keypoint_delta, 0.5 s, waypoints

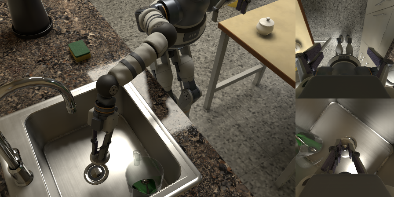R -156 820 482, -17 88 -44, -92 1 38, 19. L 310 617 954, 0 100 0, -86 0 -50, 120. Camera 960, 0 76 65, 100 -1 0

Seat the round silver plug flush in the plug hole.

R479546492476500509512499496 L500500500500500500500500500
